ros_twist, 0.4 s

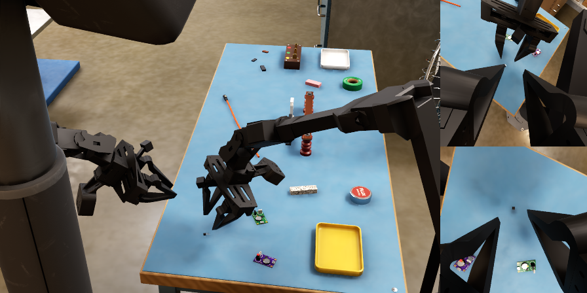R 391 -111 845, 2 34 -94, 91 39 16, 41. L 357 -27 945, 20 -71 -68, -96 -27 0, 28. Camera -474 -111 1595, 83 -2 -56, -3 -100 -2

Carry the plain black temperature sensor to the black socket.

right_twist: {linear: {x: -0.002, y: -0.065, z: 0.009}, angular: {x: 0.21, y: -0.84, z: 0.91}}
right_gripper: {position: 0.048}
left_twist: {linear: {x: 0.042, y: -0.108, z: -0.186}, angular: {x: 0.41, y: 0.08, z: -0.23}}
left_gripper: {position: 0.028}
